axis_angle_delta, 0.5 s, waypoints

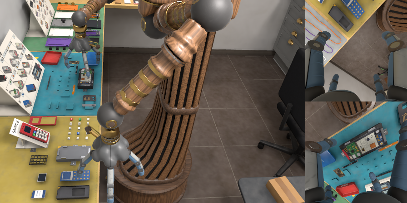R 434 -181 910, 0 2 -100, 96 29 0, 152, tips 0 -89 179, 146 0 157, 0 83 179, -146 0 157. L 262 686 1020, 0 0 -100, 0 -100 0, 195, tips 0 110 179, 110 0 179, 0 -110 179, -110 0 179. Base. Camera 255 1367 1937, -13 -76 -64, -99 9 9

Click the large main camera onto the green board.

right position: -0.4 1.2 0.1; rotation: -0.02 0.01 1.00 11.8; gripper: 11.6; thumb: 0.0 1.6 0.0; index: 0.0 0.0 0.0; middle: 0.0 -2.3 0.0; ring: 0.0 0.0 0.0
left position: 0.0 0.0 0.0; rotation: 0.58 -0.60 0.55 0.1
base: 0.0 0.0 0.0
